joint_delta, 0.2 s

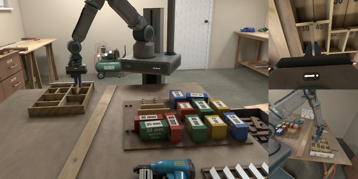R joints 21 44 -11 108 15 30 -68, 490 -238 80, 1 0 -100, 45 -89 0, 8. Torso joints 588. Base. Camera 1479 575 485, -86 -39 -34, -41 91 -3

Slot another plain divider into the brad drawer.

R501504501499500497500492 B500500500
